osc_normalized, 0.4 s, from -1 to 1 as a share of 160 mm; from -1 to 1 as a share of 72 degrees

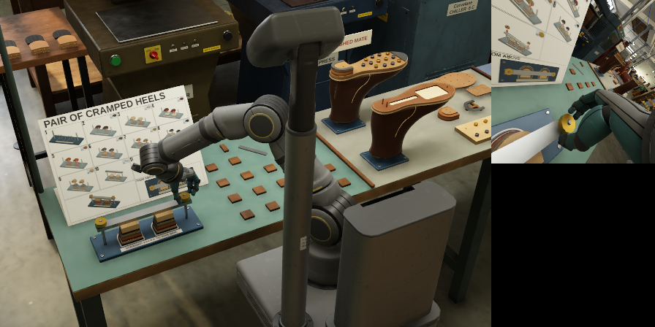R 432 217 94, 0 0 -100, 47 -88 0, 36, tips 9 15 104, 18 65 105, 3 63 105. Base. Camera -814 614 1133, 74 -34 -59, -43 -90 -2

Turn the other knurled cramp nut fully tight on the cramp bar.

[-0.001, 0.071, 0.172, -0.001, -0.001, 0.113, -0.04, 0.006, 0.001, -0.002, 0.000, 0.000, 0.000, 0.000, 0.000, 0.000, 0.000, 0.000, 0.000]
